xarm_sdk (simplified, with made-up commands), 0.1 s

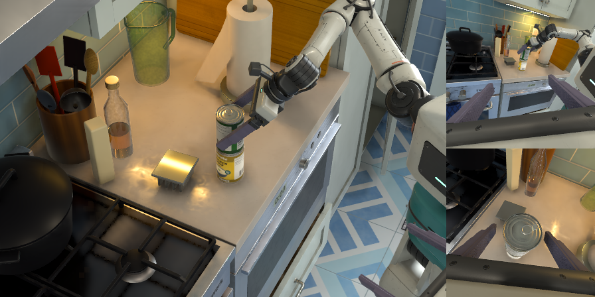R 378 -506 164, 49 -44 -75, -65 -76 1, 113. L 361 52 259, 6 -96 -28, -93 -16 33, 128. Camera 1087 623 1399, -38 -61 -70, -85 53 0
right.set_servo_cartesian([377.8, -505.9, 164.5, 179.0, -41.2, -40.1])
right.set_gripper_position(751)
left.set_servo_cartesian([360.6, 52.3, 258.6, 130.0, -64.3, -33.4])
left.set_gripper_position(850)

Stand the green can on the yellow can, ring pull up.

right.set_servo_cartesian([373.5, -501.2, 196.5, 179.0, -41.2, -40.1])
left.set_servo_cartesian([360.5, 52.3, 258.5, 130.0, -64.3, -33.4])
